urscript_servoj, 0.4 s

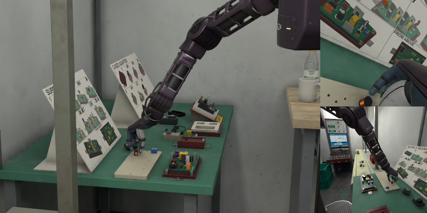R joints 51 50 -113 58 20 -31 122, 452 -446 34, 0 0 -100, 71 -70 0, 12, tips 13 22 104, 13 56 106, 5 37 62, -8 33 55, -18 32 50. Torso joints 869. Base. Camera 642 1290 579, -15 -96 -22, -99 15 1
servoj([0.8829, 0.8796, -1.9639, 1.0205, 0.3512, -0.5416, 2.1251])
rq_move(217)
set_thumb([0.013, 0.022, 0.104])
set_index([0.013, 0.056, 0.106])
set_middle([0.005, 0.037, 0.062])
set_ring([-0.008, 0.033, 0.055])
set_little([-0.018, 0.032, 0.050])
set_torso([0.869])
set_base([0.000, 0.000, 0.0000])

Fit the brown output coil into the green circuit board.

servoj([0.8658, 0.8598, -1.9582, 0.9829, 0.3492, -0.5255, 2.1299])
rq_move(250)
set_thumb([0.013, 0.028, 0.104])
set_index([0.014, 0.046, 0.106])
set_ring([-0.008, 0.034, 0.055])
set_little([-0.018, 0.033, 0.050])
